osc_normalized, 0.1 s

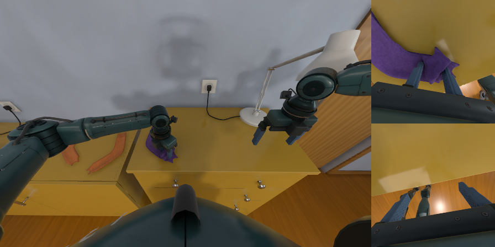R 382 -301 542, 1 -1 -100, 0 -100 1, 110. L 432 89 402, 1 0 -100, -67 -74 -1, 43. Base. Head 0 43. Camera 112 0 877, 73 0 -68, 0 -100 0

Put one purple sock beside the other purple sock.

[0.000, 0.000, 0.000, 0.000, 0.000, 0.000, -1.00, 0.000, 0.000, 0.000, 0.000, 0.000, 0.000, 0.22, 0.000, 0.000, 0.000, 0.000, 0.000]
